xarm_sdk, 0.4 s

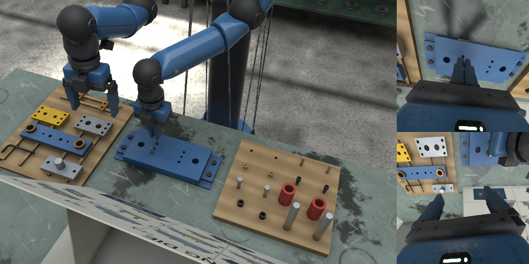R 557 -247 216, 10 0 -100, 0 100 0, 94. L 478 -127 60, 0 0 -100, 14 99 0, 6. Base. Camera 1111 138 842, -64 -14 -75, -22 98 1
right.set_servo_cartesian([557.1, -247.1, 216.0, -179.7, 5.5, -179.9])
right.set_gripper_position(850)
left.set_servo_cartesian([478.3, -126.6, 60.2, -180.0, -0.2, 172.2])
left.set_gripper_position(59)
base.move(0.0, 0.0, 0.0)

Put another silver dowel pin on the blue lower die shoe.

right.set_servo_cartesian([557.0, -247.0, 216.1, -179.7, 5.5, -179.9])
left.set_servo_cartesian([477.6, -126.0, 51.0, -180.0, -0.1, 172.2])
left.set_gripper_position(4)
base.move(-0.1, 0.0, 0.0)
